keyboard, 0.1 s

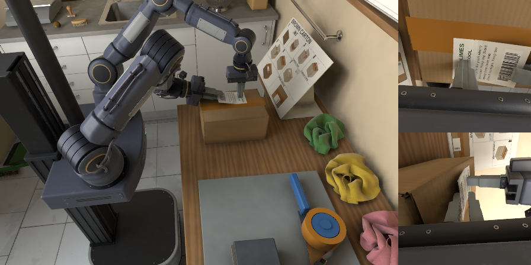R 48 652 857, 95 31 8, 31 -95 3, 12. L 134 660 868, 0 100 0, -100 0 -8, 0. Base. Camera 1657, -3 71 71, 100 5 0

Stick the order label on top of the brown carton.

R> a2 r1 s1
